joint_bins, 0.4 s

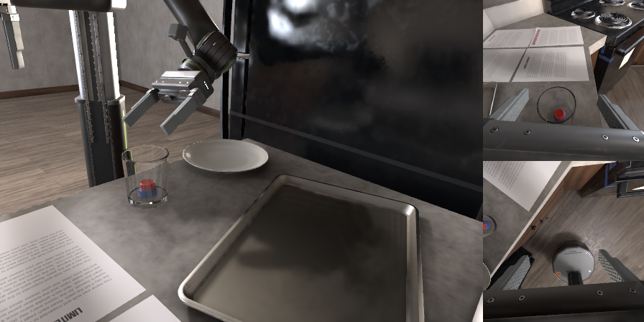R joints 62 -21 58 -4 -116 29, 596 69 229, 0 0 -100, 0 -100 0, 110. L joints 14 37 85 78 -55 121, 611 342 139, 66 -54 -52, -69 -71 -14, 110. Torso joints 900. Camera 1184 473 319, -92 6 -40, 4 100 6

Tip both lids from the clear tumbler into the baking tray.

128 128 127 128 128 128 255 115 126 135 116 157 173 255 128
